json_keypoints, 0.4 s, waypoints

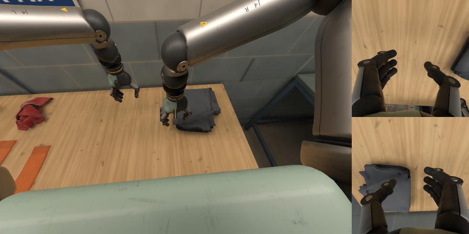R 404 -31 174, 0 -1 -100, 0 100 -1, 60, tips 0 -40 145, 23 37 147, 0 38 147, -23 38 147. L 563 198 173, 0 1 -100, 0 -100 -1, 60, tips 0 40 145, 23 -38 147, 0 -38 147, -23 -38 147. Base. Head -5 57. Camera 127 -9 619, 54 -5 -84, -9 -100 0
{"right": {"points": [403.8, -30.5, 294.2, 403.7, -71.3, 174.5, 403.6, 8.7, 174.0], "thumb": [0.0, -40.2, 144.9], "index": [23.0, 37.5, 146.6], "middle": [0.0, 37.6, 146.9], "ring": [-23.0, 37.6, 146.9]}, "left": {"points": [562.0, 196.6, 293.3, 562.6, 157.5, 172.9, 562.5, 237.9, 173.6], "thumb": [0.0, 40.1, 144.7], "index": [23.0, -38.0, 146.9], "middle": [0.0, -38.0, 146.9], "ring": [-23.0, -37.9, 146.8]}, "base": [0.0, 0.0, 0.000], "head": [-0.087, 0.994]}

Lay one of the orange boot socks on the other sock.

{"right": {"points": [402.6, -28.0, 294.2, 402.7, -69.5, 174.6, 402.5, 11.2, 173.8], "thumb": [0.0, -40.2, 145.2], "index": [23.0, 37.8, 146.7], "ring": [-23.0, 37.9, 146.9]}, "left": {"points": [560.9, 199.2, 293.4, 561.6, 159.7, 173.2, 561.5, 240.1, 173.7], "thumb": [0.0, 39.8, 144.7], "index": [23.0, -38.3, 147.0], "middle": [0.0, -38.3, 146.9], "ring": [-23.0, -38.3, 146.9]}, "base": [-9.9, 43.1, -0.002], "head": [-0.085, 0.994]}
